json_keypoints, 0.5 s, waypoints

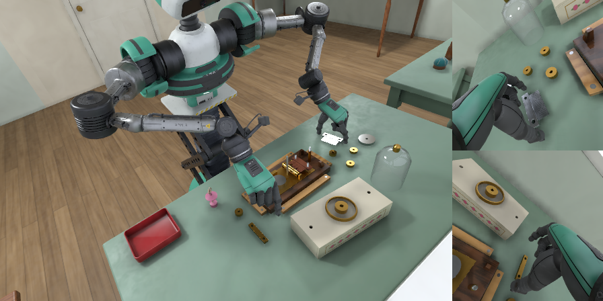R 592 -156 98, 0 -1 -100, 100 0 0, 59, tips 15 -4 124, 15 97 125, 6 44 74, -10 39 64, -21 38 57. L 482 251 18, 0 0 -100, -98 -20 0, 59, tips 15 3 124, 15 -98 125, 6 -44 75, -10 -40 66, -21 -39 60. Base. Camera 966 -426 674, -68 35 -64, 56 81 -16
{"right": {"points": [591.7, -155.0, 218.1, 552.3, -155.8, 98.1, 631.3, -155.9, 98.2], "thumb": [15.1, -3.8, 124.1], "index": [14.6, 96.9, 125.1], "middle": [6.2, 43.6, 73.5], "ring": [-10.0, 39.2, 63.9], "little": [-21.1, 37.9, 57.4]}, "left": {"points": [481.4, 251.9, 137.6, 442.9, 243.5, 17.6, 520.4, 259.4, 17.7], "thumb": [15.0, 3.3, 124.3], "index": [15.1, -97.8, 125.0], "middle": [6.4, -43.8, 74.6], "ring": [-9.9, -40.1, 66.4], "little": [-21.5, -39.0, 59.8]}, "base": [0.0, 0.0, 0.000]}

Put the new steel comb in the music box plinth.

{"right": {"points": [526.5, 33.0, 229.2, 487.0, 32.2, 109.2, 565.8, 32.1, 109.1], "thumb": [15.2, -3.8, 124.0], "index": [14.7, 97.6, 125.1], "middle": [6.2, 43.6, 74.0], "ring": [-10.0, 40.2, 65.5], "little": [-21.1, 38.9, 58.6]}, "left": {"points": [481.6, 252.1, 137.3, 443.2, 243.6, 17.3, 520.4, 259.5, 17.3], "thumb": [15.1, 2.9, 124.7], "index": [15.2, -97.8, 125.6], "middle": [6.4, -43.8, 74.7], "little": [-21.0, -39.0, 59.2]}, "base": [0.0, -0.1, 0.000]}
